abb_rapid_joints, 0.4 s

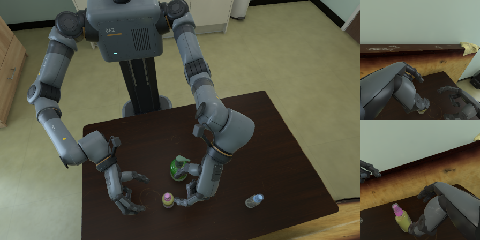R joints 49 39 -36 77 -129 36 -108, 738 -30 99, 29 76 -58, 94 -33 5, 69, tips 17 4 123, 27 89 125, 6 90 124, -13 40 66. L joints 70 17 -1 55 48 -83 33, 770 85 214, -16 -67 -73, -99 6 16, 27, tips 17 -16 123, 26 -76 125, 6 -44 75, -13 -40 67. Torso joints 556. Camera 900 50 766, -52 12 -84, 21 98 1
T_ROB_R: MoveAbsJ [48.7,39.4,-35.8,76.6,-128.8,35.8,-108.3], vmax, fine, tool0;
T_ROB_R: g_MoveTo 69.2;
T_ROB_R: Set_thumb [16.7,4.2,123.3];
T_ROB_R: Set_index [27.5,89.4,124.6];
T_ROB_R: Set_middle [5.6,90.3,124.0];
T_ROB_R: Set_ring [-13.1,40.4,66.4];
T_ROB_L: MoveAbsJ [69.9,16.6,-0.8,54.6,48.2,-82.6,33.3], vmax, fine, tool0;
T_ROB_L: g_MoveTo 27.4;
T_ROB_L: Set_thumb [16.7,-16.0,123.4];
T_ROB_L: Set_index [26.2,-76.2,125.2];
T_ROB_L: Set_middle [5.6,-43.5,74.9];
T_ROB_L: Set_ring [-13.1,-40.2,66.5];
Set_torso [556.3];

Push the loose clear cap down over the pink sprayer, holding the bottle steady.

Stop;
